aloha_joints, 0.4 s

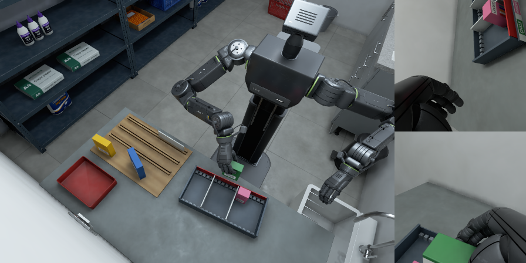R joints 54 31 -58 116 46 -67 73, 492 30 232, -10 55 -83, 98 18 0, 29, tips 12 18 104, 18 59 105, 4 59 105, -10 58 102, -22 57 92. L joints 109 115 -116 137 60 -45 -18, 381 407 216, 33 38 -86, -78 63 -2, 65, tips 12 0 105, 18 -78 105, 3 -78 106, -10 -78 102, -23 -79 90. Torso joints 816. Base. Camera 968 83 1121, -50 -25 -83, -53 84 6
[1.900, 2.009, -2.020, 2.391, 1.045, -0.793, -0.308, 0.80, 0.012, 0.000, 0.105, 0.018, -0.078, 0.105, 0.003, -0.078, 0.106, -0.010, -0.078, 0.102, -0.023, -0.079, 0.090, 0.940, 0.543, -1.019, 2.026, 0.798, -1.174, 1.280, 0.36, 0.012, 0.018, 0.104, 0.018, 0.059, 0.105, 0.004, 0.059, 0.105, -0.010, 0.058, 0.102, -0.022, 0.057, 0.092, 0.816, 0.000, 0.000, 0.000]

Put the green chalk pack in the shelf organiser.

[1.900, 2.010, -2.021, 2.392, 1.044, -0.791, -0.308, 0.80, 0.012, 0.000, 0.105, 0.018, -0.078, 0.105, 0.003, -0.078, 0.106, -0.010, -0.078, 0.102, -0.023, -0.079, 0.091, 1.011, 0.203, -1.151, 1.779, 0.636, -1.191, 1.383, 0.17, 0.011, 0.035, 0.100, 0.018, 0.050, 0.103, 0.003, 0.054, 0.103, -0.010, 0.056, 0.102, -0.022, 0.056, 0.092, 0.816, 0.000, 0.000, 0.000]
